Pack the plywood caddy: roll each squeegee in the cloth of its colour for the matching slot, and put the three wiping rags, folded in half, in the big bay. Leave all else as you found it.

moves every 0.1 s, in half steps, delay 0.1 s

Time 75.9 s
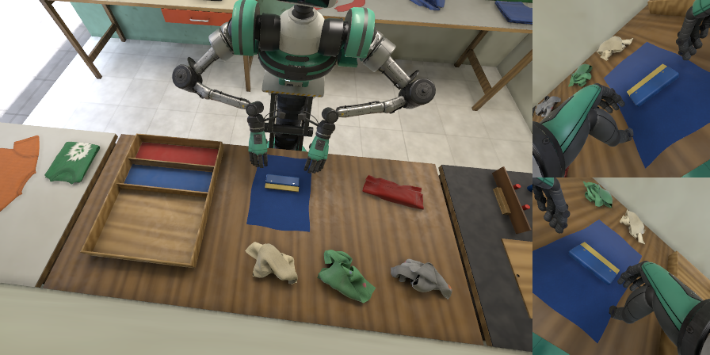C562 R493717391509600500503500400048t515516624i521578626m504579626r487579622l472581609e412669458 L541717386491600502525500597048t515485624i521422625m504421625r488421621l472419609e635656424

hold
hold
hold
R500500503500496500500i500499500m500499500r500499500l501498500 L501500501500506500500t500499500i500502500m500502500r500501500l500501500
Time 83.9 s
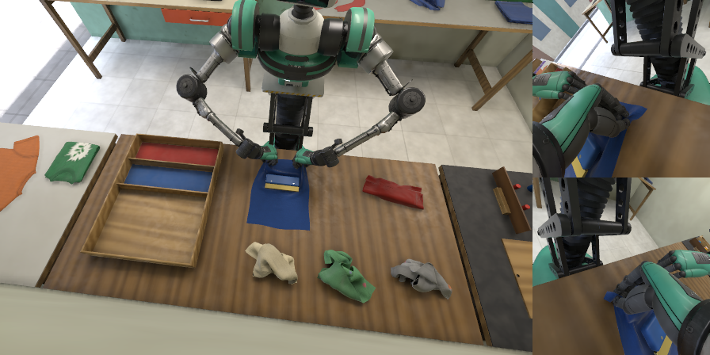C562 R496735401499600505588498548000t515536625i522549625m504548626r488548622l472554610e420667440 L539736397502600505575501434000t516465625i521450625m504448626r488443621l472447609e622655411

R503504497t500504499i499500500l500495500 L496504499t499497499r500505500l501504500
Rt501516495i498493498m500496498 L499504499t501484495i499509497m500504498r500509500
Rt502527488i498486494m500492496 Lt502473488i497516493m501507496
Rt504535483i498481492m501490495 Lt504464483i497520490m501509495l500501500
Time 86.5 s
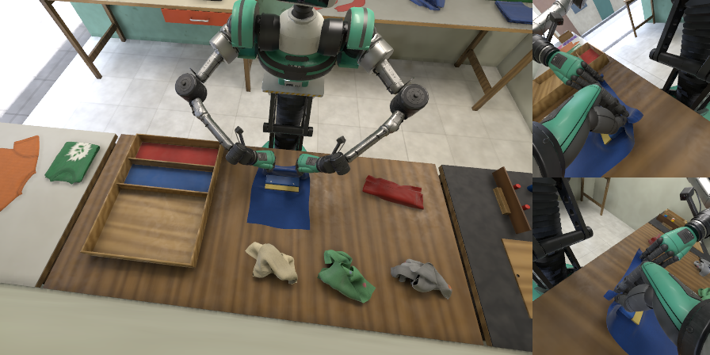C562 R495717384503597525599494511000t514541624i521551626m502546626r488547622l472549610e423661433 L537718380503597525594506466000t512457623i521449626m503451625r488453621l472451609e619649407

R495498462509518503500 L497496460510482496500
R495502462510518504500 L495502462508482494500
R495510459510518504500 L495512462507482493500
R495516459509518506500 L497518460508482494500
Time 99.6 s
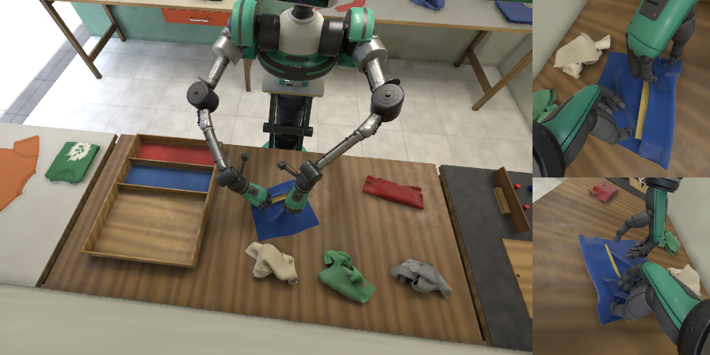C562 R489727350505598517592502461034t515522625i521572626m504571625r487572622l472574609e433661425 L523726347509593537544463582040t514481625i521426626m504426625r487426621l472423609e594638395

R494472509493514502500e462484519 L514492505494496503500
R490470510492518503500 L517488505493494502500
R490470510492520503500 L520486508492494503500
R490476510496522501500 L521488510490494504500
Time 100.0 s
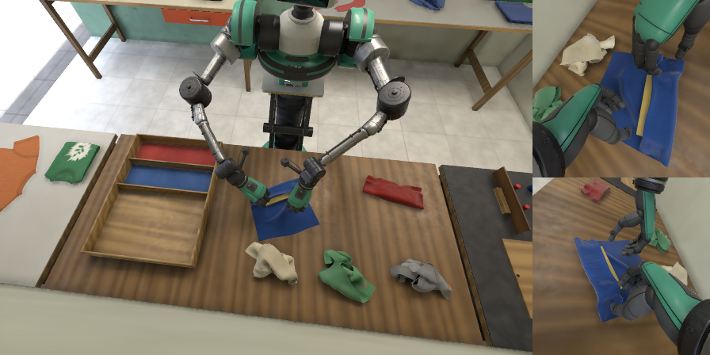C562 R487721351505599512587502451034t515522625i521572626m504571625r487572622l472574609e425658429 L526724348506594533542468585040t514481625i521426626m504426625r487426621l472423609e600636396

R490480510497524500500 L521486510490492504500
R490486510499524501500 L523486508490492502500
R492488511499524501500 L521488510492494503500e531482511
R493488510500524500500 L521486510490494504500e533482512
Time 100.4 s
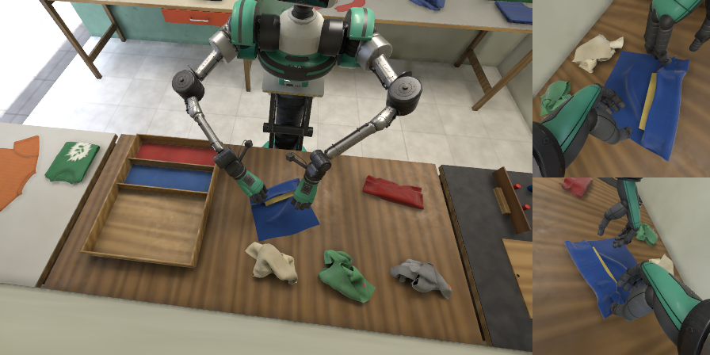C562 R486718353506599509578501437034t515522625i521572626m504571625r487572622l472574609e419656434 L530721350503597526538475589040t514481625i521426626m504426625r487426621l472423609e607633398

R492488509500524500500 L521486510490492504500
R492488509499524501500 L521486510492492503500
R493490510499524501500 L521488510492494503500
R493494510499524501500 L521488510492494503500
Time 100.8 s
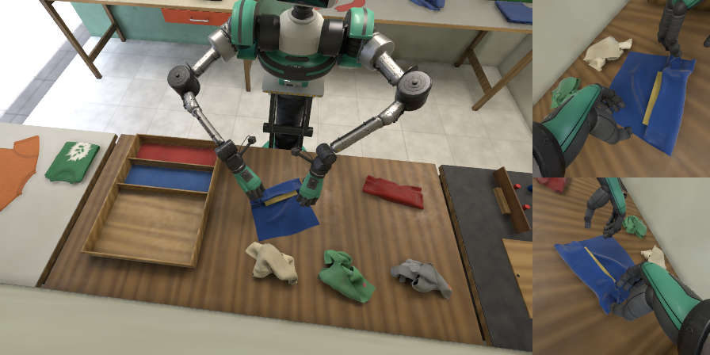C562 R484715355507600507565501424034t515522625i521572626m504571625r487572622l472574609e415654437 L534719351498598520534482592040t514481625i521426626m504426625r487426621l472423609e613631401

R493496510500524500500 L521488510490494504500
R494496509500522500500 L520488508492494503500
R496496507499518499500 L516490507493494502500
R497498506499512501500 L511494506496496501500
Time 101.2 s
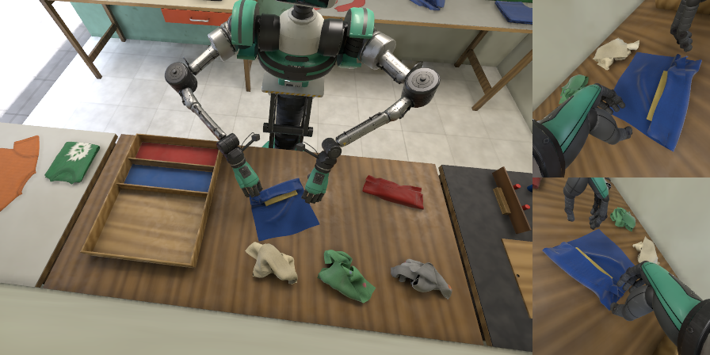C562 R483714357508600505552500415034t515522625i521572626m504571625r487572622l472574609e413654440 L538716353495599513531489594040t514481625i521426626m504426625r487426621l472423609e619630404

R497500503499508501500 L509496503496498501500
hold
R500500500500502500500
hold
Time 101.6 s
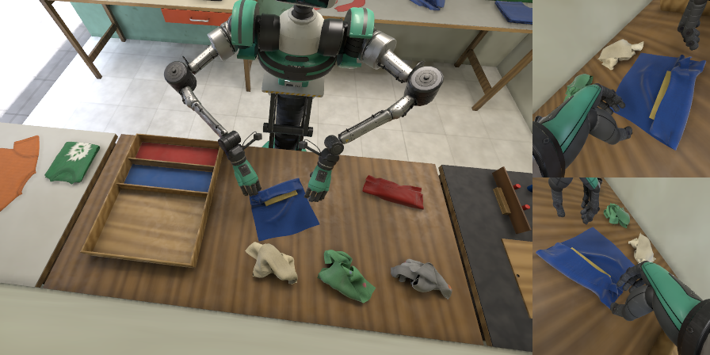C562 R482714357508600504548500412034t515522625i521572626m504571625r487572622l472574609e413654441 L539716353494599510529492595040t514481625i521426626m504426625r487426621l472423609e621630405

hold
R504500501t500498500i500502500m500503501r500502500l500502500 L506498503
R507500501t500493500i500507500m500508501r500508500l501507500 L513498504
R511500503500502500500t500487500i500513500m500513500r500513500l500513500 L521498507
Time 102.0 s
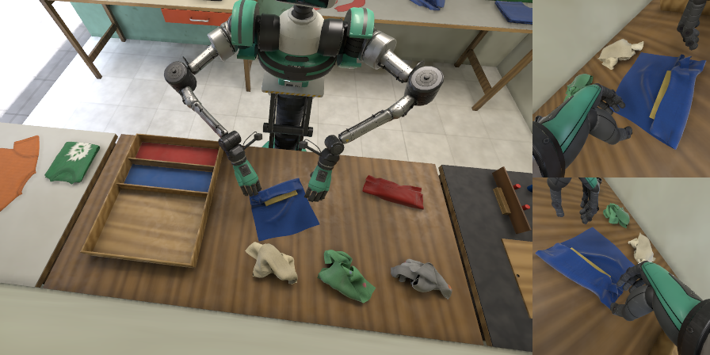C562 R483714357508600504548500412039t515520625i521574626m504574626r487574622l472576609e413654441 L540715353494599511529492595040t514481625i521426626m504426625r487426621l472423609e622630405

R516500501t500483500i500516500m500516500r500514500l500515499 L526498508499500501500e521494515
R521500501500504503500t500482500i500518500m500518500r500517500l500515497 L533496509496498501500e527494521
R524502501499504504500t500483500i500517500m501517500r500515500l500513496 L537496511
R527502501497504503500i500510499r500512500 L541496512497500500500
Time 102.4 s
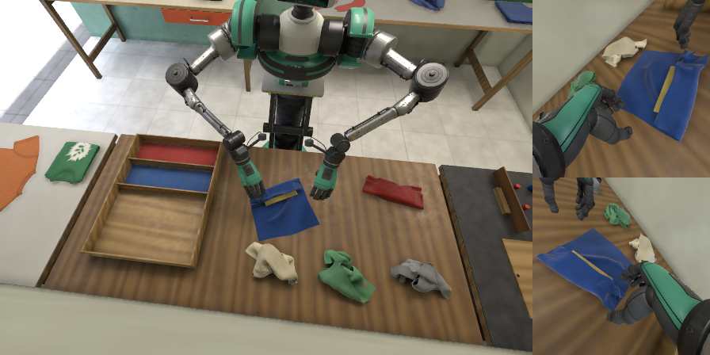C562 R487714357506600504545500411082t515499625i521596626m504595626r487594622l472595607e415655439 L547715355493599509529494596040t514481625i521426626m504426625r487426621l472423609e627629409

R525506503499504501500i500505499l500505498 L540496511496500501500
R525504503499504501500r500503500 L537496511496500501500
R527506501499504501500i500501500 L536496512497500500500
R527506501 L534496514497500500500
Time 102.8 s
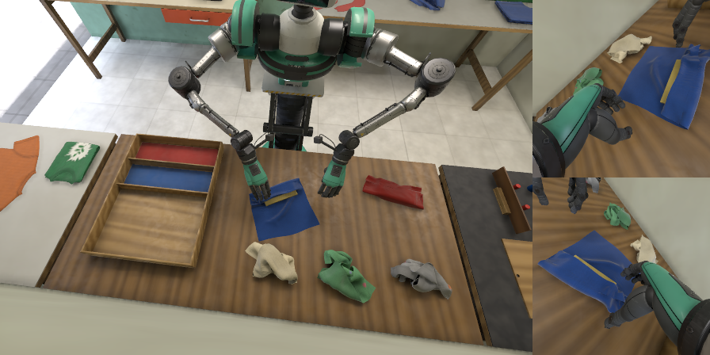C562 R492716358505600502543500410092t515494625i521601625m504600626r487601622l472600605e417657437 L555714357493600506529496596040t514481625i521426626m504426625r487426621l472423609e634630416

R528508502500504503500e515504484 L533496512496500501500
R528506502 L531496511
R530506501499504501500 L530496512497500500500
R528510502499504501500 L530496512497500500500
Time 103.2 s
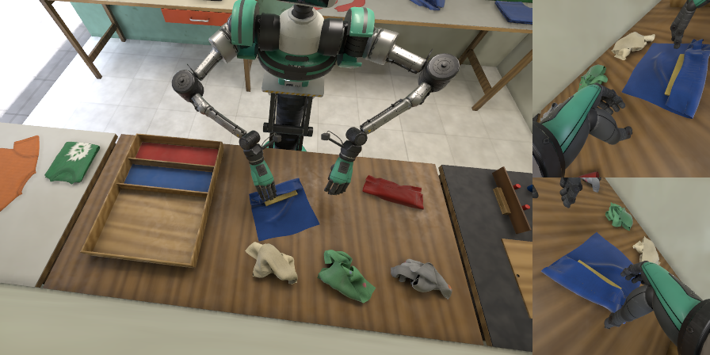C562 R498717358504600502541500409092t515494625i521600625m504600626r487601622l472600605e421658434 L561713360492600504529499596040t514481625i521426626m504426625r487426621l472423609e639630422

R531512502497504503500 L528496514
R534512502 L528494514
R538514501500502503500 L528494514
R537518502500502503500 L527496515
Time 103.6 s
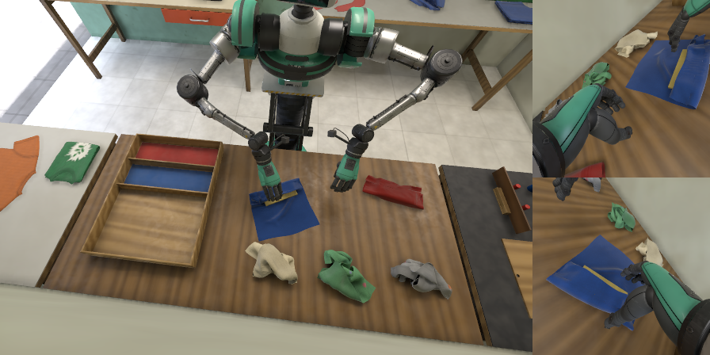C562 R505720358502600501539500408092t515494625i521600625m504600626r487601622l472600605e426661431 L567712362492600503529500596040t514481625i521426626m504426625r487426621l472423609e644631428

R535522504499504504500 L523498514
R525526503 L517498511
R518526501499502501500 L513498507
R508528500
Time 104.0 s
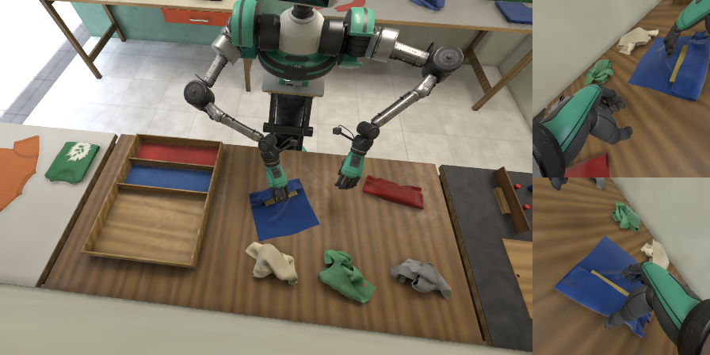C562 R510725358500600501537500407092t515494625i521600625m504600626r487601622l472600605e431665429 L571712365492600503529500596040t514481625i521426626m504426625r487426621l472423609e646631433

R504532501
R500532500 L500498500
R500528500e504506499
R500520500 Le500492497
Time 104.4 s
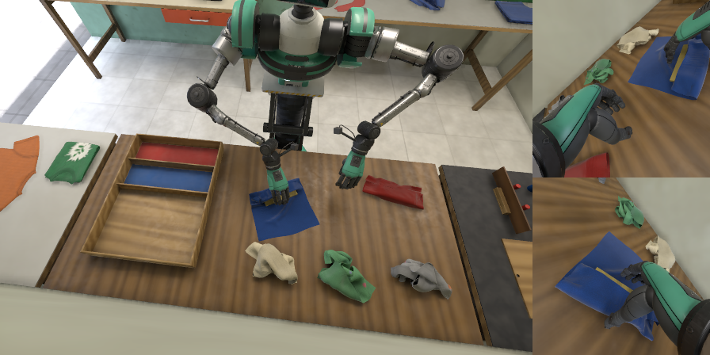C562 R511731358500600500537500407092t515494625i521600625m504600626r487601622l472600605e432667429 L571712365492600503529500596040t514481625i521426626m504426625r487426621l472423609e646631433

R500514500
hold
R500502500
hold
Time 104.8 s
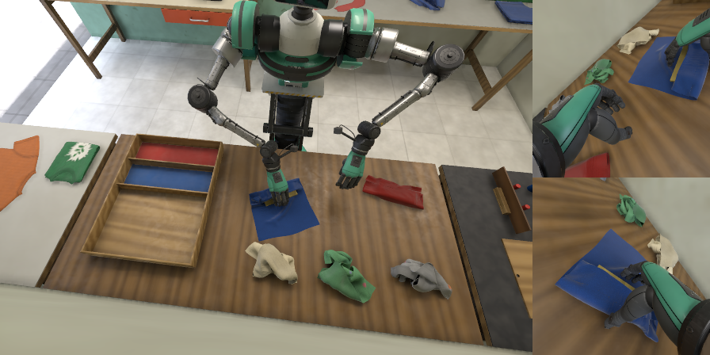C562 R511733358500600500537500407092t515494625i521600625m504600626r487601622l472600605e432668429 L571712365492600503529500596040t514481625i521426626m504426625r487426621l472423609e646630433

hold
Rt500501500i500497500m500498500r500498500l500498501
Rt500503500i500494500m500496500r500496500l500496502
Rt500503500r500496500
Rt500503500i500495500m500496500r500496500l500497502
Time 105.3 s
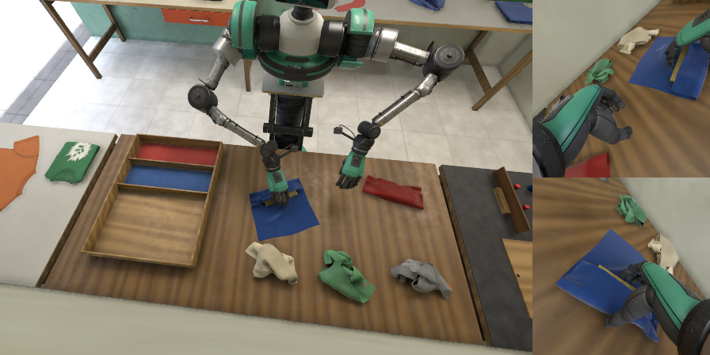C562 R511734358500600500537500407085t515496625i521595625m504597626r487597622l472597606e433668429 L571712365492600503529499596040t514481625i521426626m504426625r487426621l472423609e646630433

Rt500503500i500495500m500495500r500496500l500496502
Rt500503500i500495500r500496500
Rt500503500i500495500m500495500r500496500
Rt500503500i500495500m500495500r500496500l500496501
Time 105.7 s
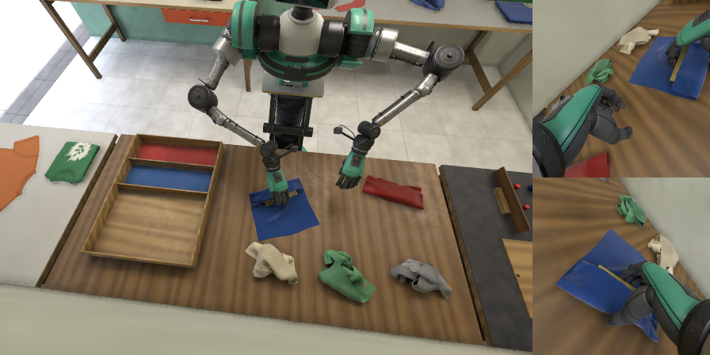C562 R511734358500600500537500407076t515500625i521590625m505592626r487593622l472593608e433668429 L571712365492600503529499596040t514481625i521426626m504426625r487426621l472423609e646630433

Ri500499500m499495500r500496500
Rt500502500i500501500m499495500r500495500l500496501
Rt500502500m500495500r500495500l500493501
Rt500502500m500495500r500495500
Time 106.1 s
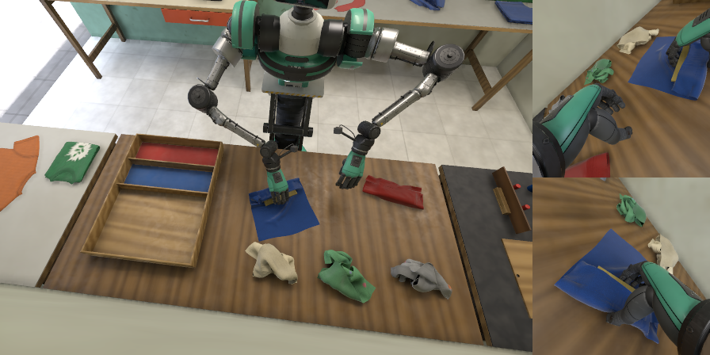C562 R511734358500600500537500407070t515503625i521589625m504586626r487587622l472588609e433668429 L571712365492600503529499596040t514481625i521426626m504426625r487426621l472423609e646630433

Rt500502499m500501499r500495500l500495500
Rr500495500l500496500
Rt500504500m500502500r500501500l500496500
Rt500506500r500501500l500496500
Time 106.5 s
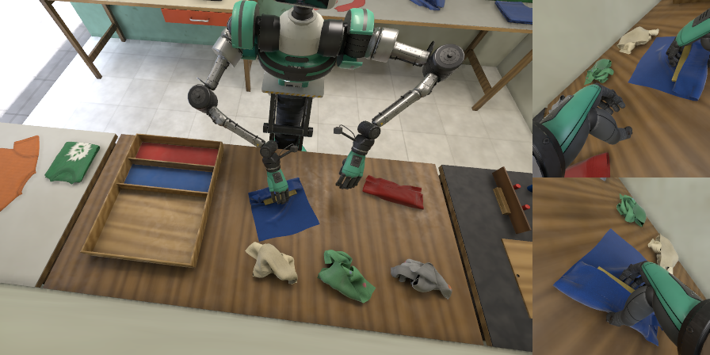C562 R511734358500600500537500407070t516503624i521589625m504587625r487584622l472581609e433668429 L571712365492600503529499596040t514481625i521426626m504426625r487426621l472423609e646630433

Rt499507500l500496500
Rl500496500
Rt499506500r501500500l500496500
Rt499506500l500496500
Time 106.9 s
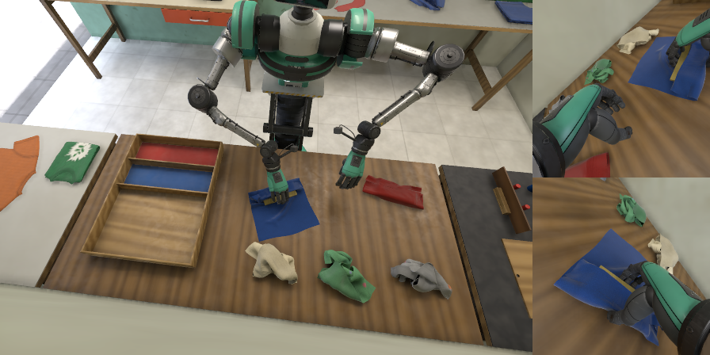C562 R511734358500600500537500407067t515507624i521589625m504588626r487587622l472576609e433668429 L571712365492600503529499596040t514481625i521426626m504426625r487426621l472423609e646630433

Rl501495500
Rt500506500r500500499l501495500
Rl500495500
Rt500506500m500500499l500495500
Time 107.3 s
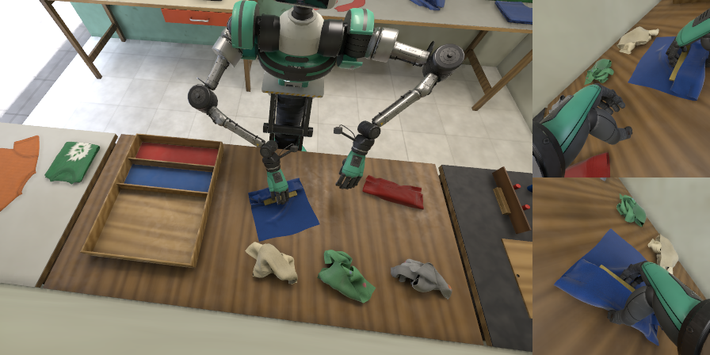C562 R511734358500600500537500407067t515508624i521590625m504589626r488588621l473570609e433668429 L571712365492600503529499596040t514481625i521426626m504426625r487426621l472423609e646630433

Rt500501500l500495500
Rt500509500i500495501m500497500r500498501l500517500
Rt500517499i500490500m500495500r500497501
Rt501525497i500487500m500493500r500496500
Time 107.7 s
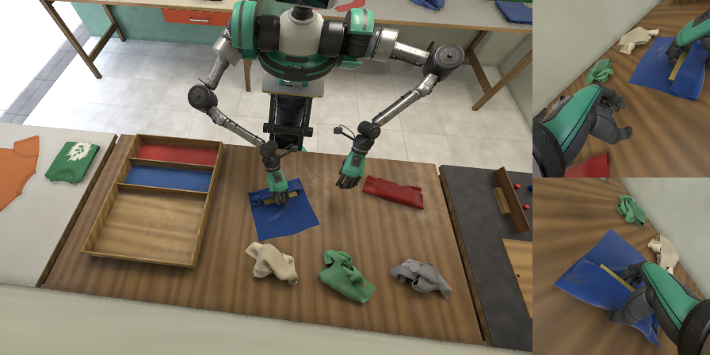C562 R511734358500600500537500407066t515509624i521590626m504589625r488588622l472580610e433668429 L571712365492600503529499596040t514481625i521426626m504426625r487426621l472423609e646630433

Rt501524497r500497500
hold
Rt501524497i500487500
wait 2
R500498503500502500500
R500496506500504500500
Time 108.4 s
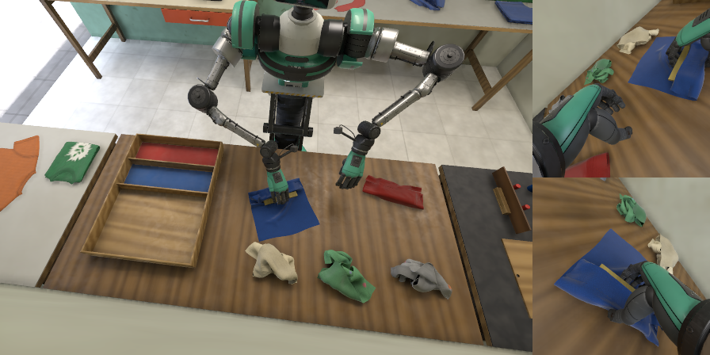C562 R511734358500600500537500407065t515509624i521589625m504589625r488588622l472585610e433668429 L571712365492600503529499596040t514481625i521426626m504426625r487426621l472423609e646630433

R502496510500508500500
R502496513500510500500
R502498516500512500500
R500498517499512501500
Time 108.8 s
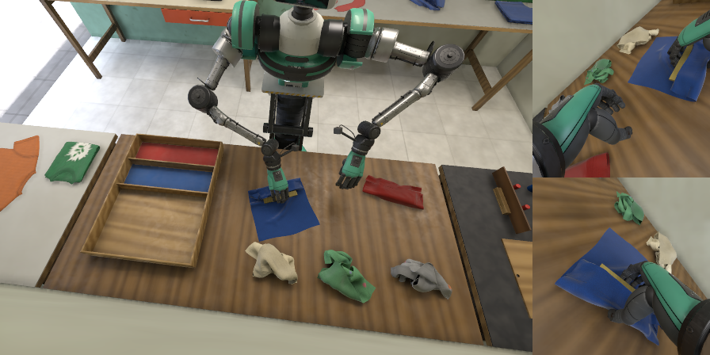C562 R511733360500600500531500405065t515509624i521589625m504589625r488588622l472585610e432669430 L571712365492600503529499596040t514481625i521426626m504426625r487426621l472423609e646630433

R502498518500514500500
R503498517500514500500
R504498516500514500500
R504498516500514500500
